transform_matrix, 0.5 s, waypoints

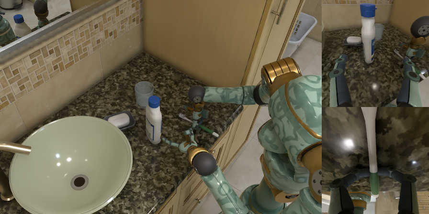R 182 -331 -4, -15 13 -98, -65 -76 0, 7, tips 0 -11 82, 0 7 83. L 308 -169 167, 30 -89 -34, -95 -32 0, 83, tips 0 50 97, 0 -49 97. Camera 454 439 980, -9 -67 -74, -99 11 3
right matrix: 0.747 -0.647 -0.153 0.182 -0.634 -0.762 0.132 -0.331 -0.202 -0.002 -0.979 -0.004; gripper: 0.007; thumb: 0.000 -0.011 0.082; index: 0.000 0.007 0.083
left matrix: 0.103 -0.948 0.302 0.308 -0.320 -0.319 -0.892 -0.169 0.942 -0.004 -0.336 0.167; gripper: 0.083; thumb: 0.000 0.050 0.097; index: 0.000 -0.049 0.097

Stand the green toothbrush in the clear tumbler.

right matrix: 0.746 -0.648 -0.153 0.182 -0.634 -0.762 0.133 -0.331 -0.203 -0.002 -0.979 0.022; gripper: 0.000; thumb: 0.000 -0.008 0.083; index: 0.000 0.001 0.081
left matrix: 0.103 -0.948 0.302 0.307 -0.320 -0.319 -0.892 -0.169 0.942 -0.005 -0.336 0.167; thumb: 0.000 0.050 0.096
